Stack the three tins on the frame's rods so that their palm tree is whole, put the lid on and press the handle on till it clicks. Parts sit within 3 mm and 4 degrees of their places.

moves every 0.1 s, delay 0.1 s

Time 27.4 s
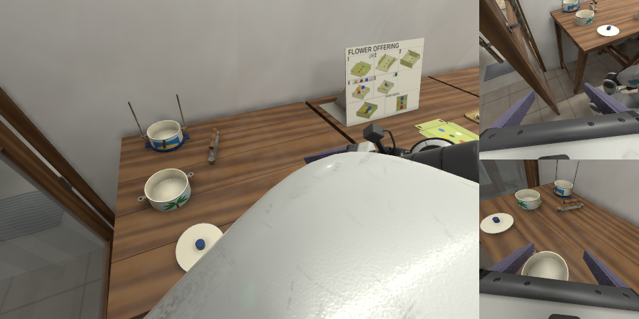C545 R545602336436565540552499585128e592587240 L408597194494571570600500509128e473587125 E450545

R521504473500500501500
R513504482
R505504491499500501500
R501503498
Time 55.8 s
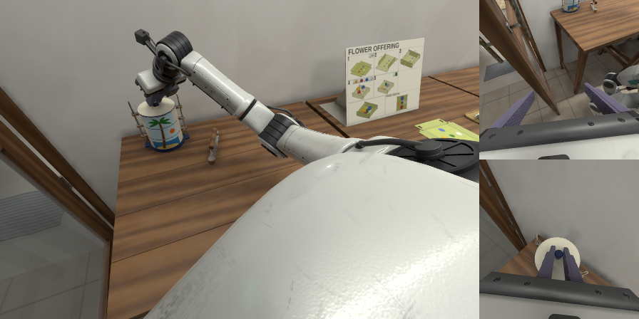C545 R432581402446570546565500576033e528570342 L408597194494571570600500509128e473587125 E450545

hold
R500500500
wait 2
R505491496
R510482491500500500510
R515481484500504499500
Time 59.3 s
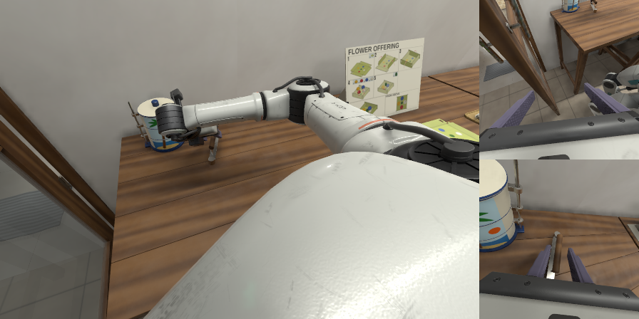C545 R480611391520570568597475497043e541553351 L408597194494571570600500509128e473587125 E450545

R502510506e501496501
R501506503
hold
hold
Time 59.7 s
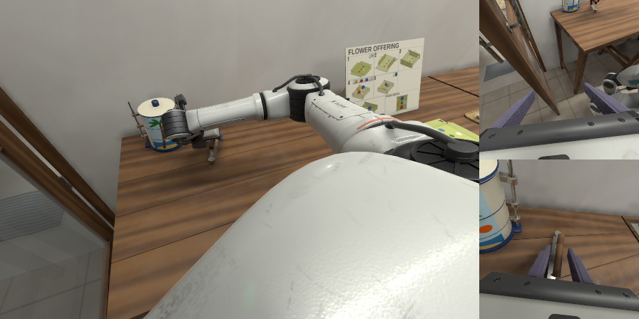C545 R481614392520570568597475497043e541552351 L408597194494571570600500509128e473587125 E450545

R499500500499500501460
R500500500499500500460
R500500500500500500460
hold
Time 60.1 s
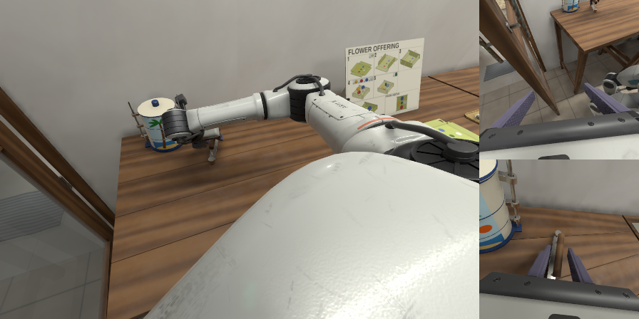C545 R481614392520571567597475498041e541552351 L408597194494571570600500509128e473587125 E450545

R500500500500500500469
hold
hold
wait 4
R500487500
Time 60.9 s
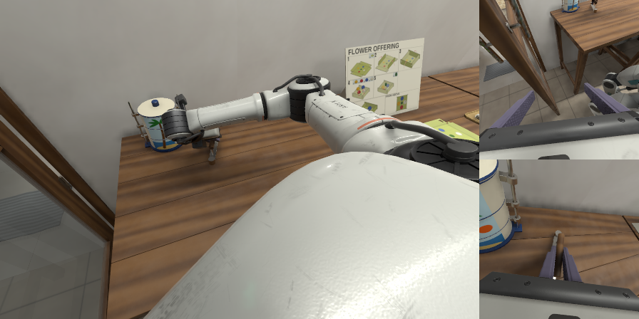C545 R481614392520571568597475498016e541552351 L408597194494571570600500509128e473587125 E450545

R499473501500498500500
R497467505500493500500
R495467509500488500500
R493469511500484500500
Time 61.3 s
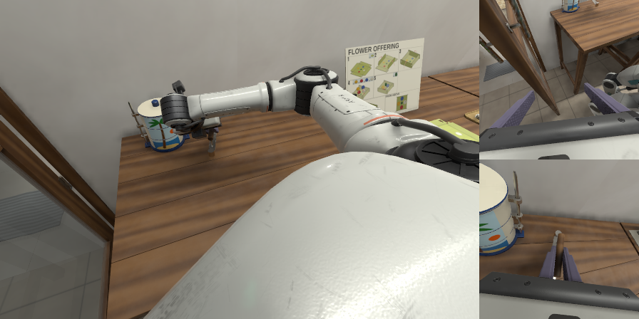C545 R480601394513571569597475507016e546547352 L408597194494571570600500509128e473587125 E450545

R492471512500483500500
R492472512500482500500
R491471512500482500500
R492472511500482500500
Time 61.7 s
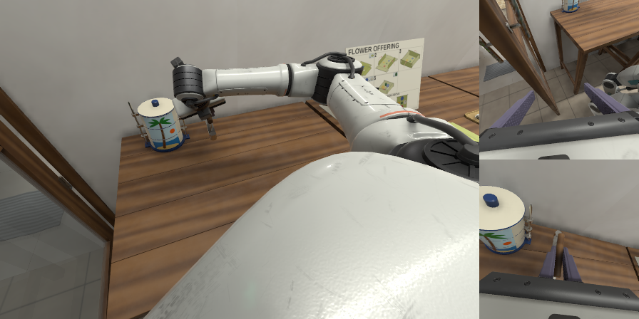C545 R476589400494571570591475533016e555541352 L408597194494571570600500509128e473587125 E450545

R492472511500482501500
R492472511500482501500
R492471511500481500500
R492471510501481500500
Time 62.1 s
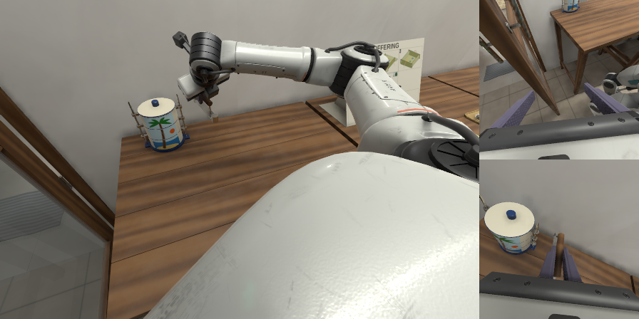C545 R473578404477571566581476554016e562538351 L408597194494571570600500509128e473587125 E450545

R492472510501482500500
R492472510500482500500
R492473509500482500500
R491477506500482500500
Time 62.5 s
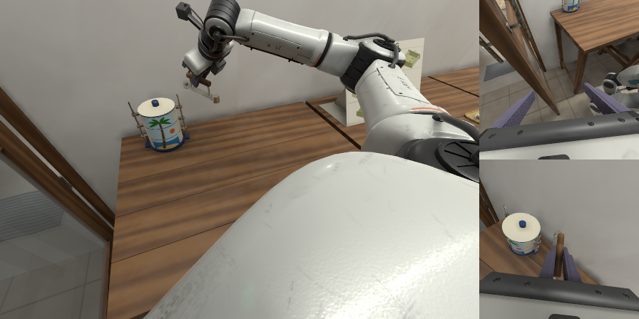C545 R469566408460571557563476574016e567535350 L408597194494571570600500509128e473587125 E450545

R488481502500482500500
R484486497501482500500e497494500
R482491492501482500500
R479497488500482500500
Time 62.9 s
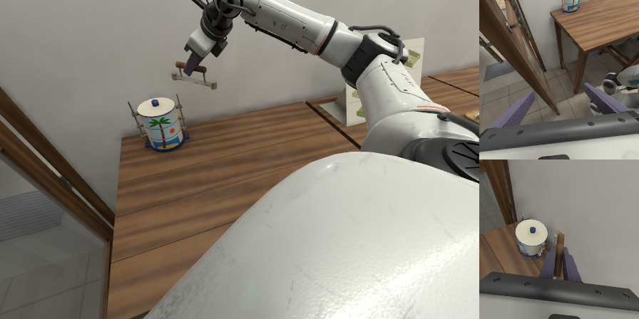C545 R464558408446571545540475588016e566533350 L408596194494571570600500509128e473587125 E450545

R476502484500482500500
R474505482500482500500
R473506483500482500500
R473506487500482501500
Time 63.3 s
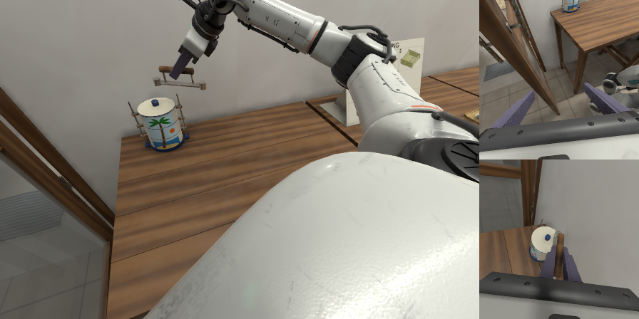C545 R453559401436571528515475596016e562533351 L408596194494571570600500509128e473587125 E450545

R473506491500482500500
R472505496500482500500
R471503500501482500500
R473504503501483500500
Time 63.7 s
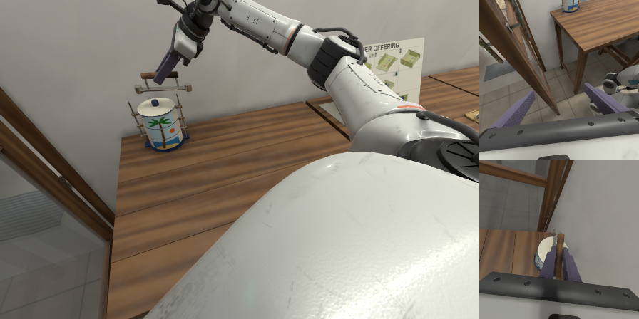C545 R439562398430571507485476596016e546535353 L408596194494571570600500509128e473587125 E450545

R476503505501485500500
R482503504501489500500
R489503503501493500500
R496503502
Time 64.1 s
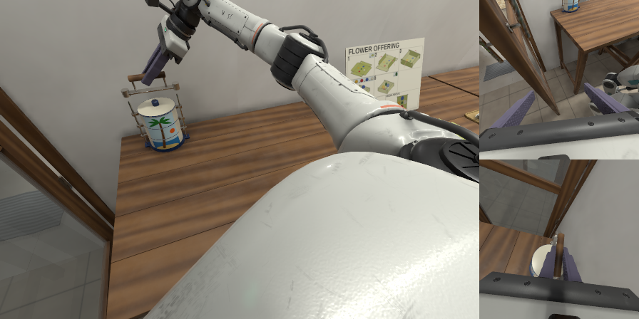C545 R431563399430571495469475592016e532533351 L408596194494571570600500509128e473587125 E450545

R499503501
R500503501500500500500
hold
hold
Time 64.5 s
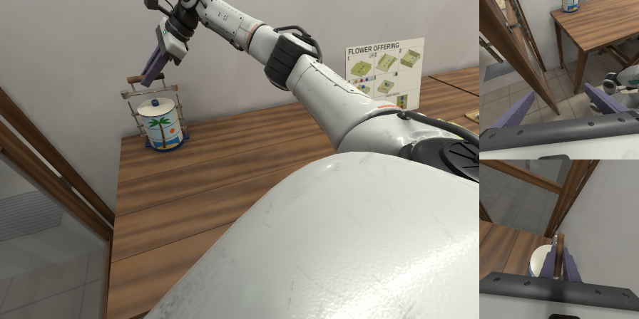C545 R431564400430571494467475591016e528533351 L408596194494571570600500509128e473587125 E450545

R501500500
hold
hold
R500500500
R500502500
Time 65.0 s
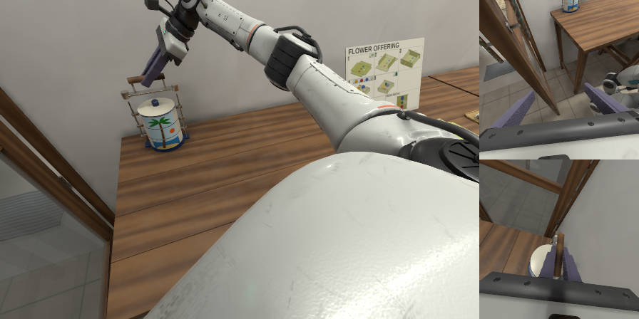C545 R431564400430571494467475591016e528533351 L408596194494571570600500509128e473587125 E450545

R500503500499500500500
R501504500
R500505499
R500505500500501500500
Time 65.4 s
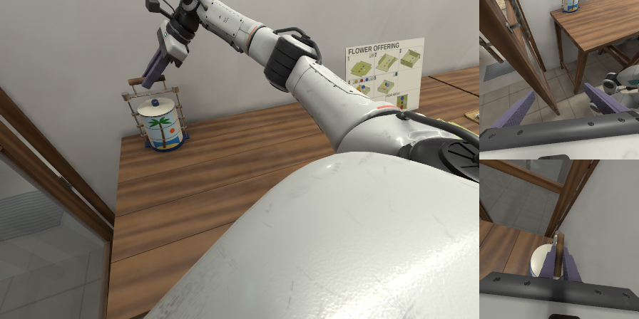C545 R431566400430571493467476591016e528534351 L408596194494571570600500509128e473587125 E450545

R500505500
R501505500
R500506500
R500505500
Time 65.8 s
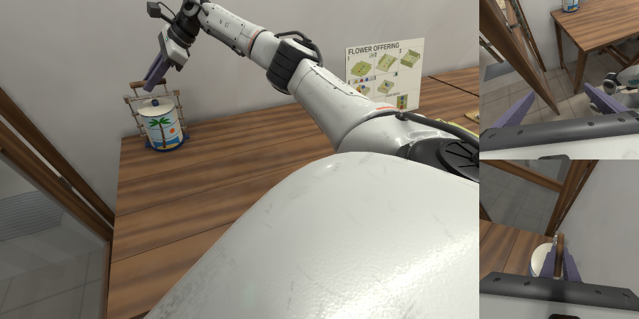C545 R431569400430571494468476592016e530536351 L408596194494571570600500509128e473587125 E450545

R500505499
R500505499
R500505500
R500506500
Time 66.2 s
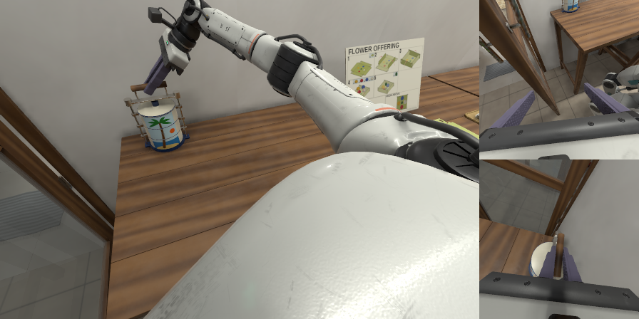C545 R431571400430571494468476592016e530537351 L408596194494571570600500509128e473587125 E450545

R500506500
R500508500
R500510500
R500513500
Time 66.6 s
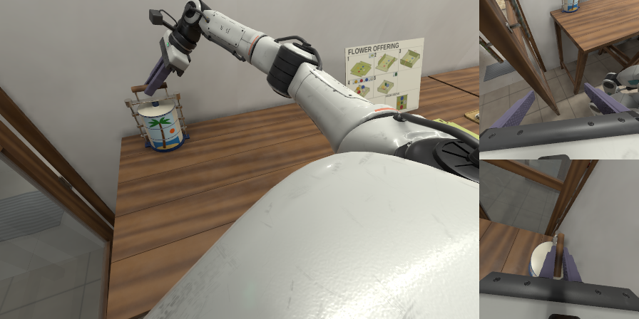C545 R431571400429571494468476592016e530537351 L408596194494571570600500509128e473587125 E450545

R500515500
R500517500
R500519500
R501521499
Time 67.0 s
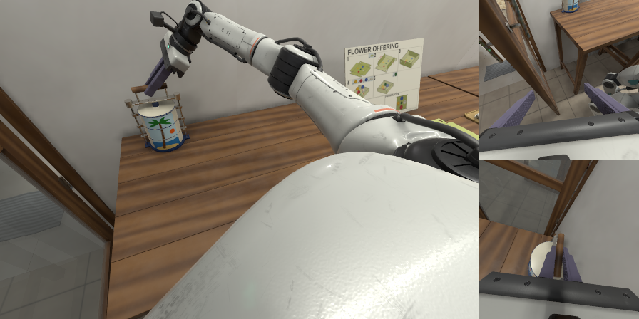C545 R430572400429570495468475591016e530538352 L408597194494571571600500509128e473587125 E450545

R501524499
R501526499
R501529499498500497500
R499503502500500500500
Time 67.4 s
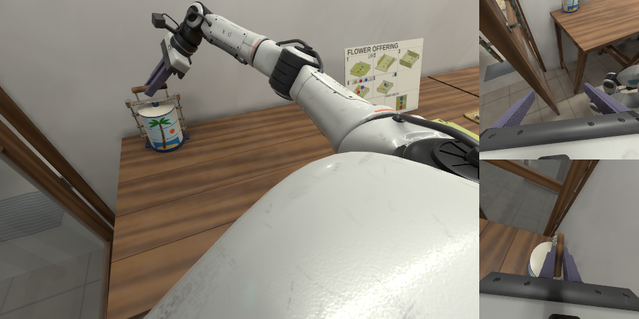C545 R430572401427568495469473591016e531539352 L408597194494570571600500509128e473587126 E450545

hold
hold
hold
hold
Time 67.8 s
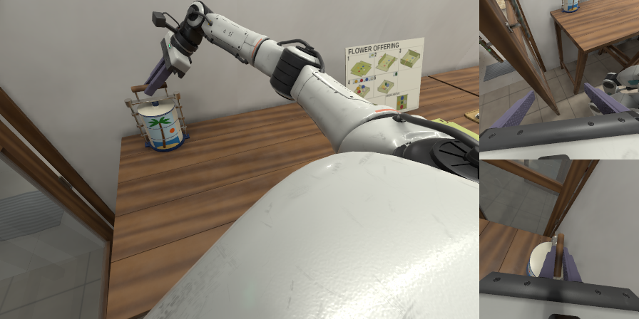C545 R430571400427568495469473591016e532539352 L408596194494571570600500509128e473587125 E450545

hold
R499501502
R499500502
R499499501
R500498501
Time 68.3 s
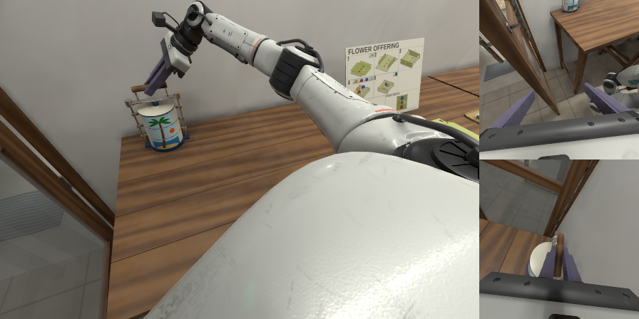C545 R430571400427569494468474591016e531538351 L408596194494571570600500509128e473587125 E450545

hold
hold
R500500501
R500503501500500499528
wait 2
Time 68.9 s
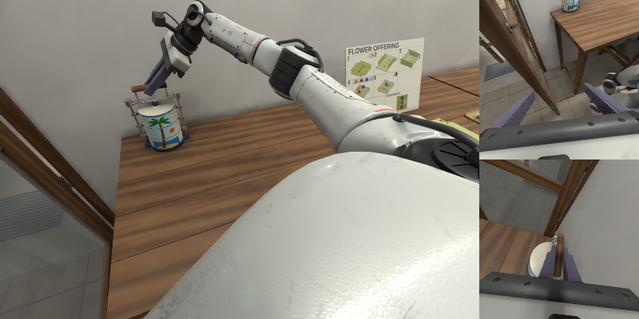C545 R430571400428569494468474591016e531538351 L408596194494571570600500509128e473587125 E450545

hold
hold
hold
R501499499
